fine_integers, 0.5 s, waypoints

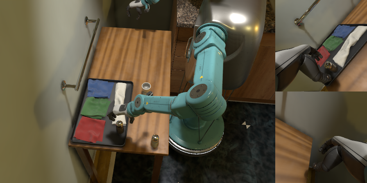R 567 -258 122, 14 -2 -99, 98 -12 14, 45, tips 15 16 124, 21 77 125, 4 77 125. L 340 482 132, 0 0 -100, -100 -8 0, 66, tips 15 -6 124, 21 -87 125, 4 -87 125. Base. Camera 83 983 1107, 20 -56 -81, -94 -34 0
56663,-25782,12222,22709,20087,1455,4538,1546,1644,12411,2083,7661,12521,416,7702,12527,33967,48209,13174,23071,-21292,52,6574,1478,-644,12428,2124,-8713,12545,383,-8723,12500,0,0,0

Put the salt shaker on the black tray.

56659,-25786,12229,22709,20084,1453,4531,1557,1626,12411,2078,7601,12519,422,7647,12521,26836,48962,14368,24044,-20261,45,6950,1478,-498,12427,2125,-8903,12545,383,-8898,12500,-13,2,2
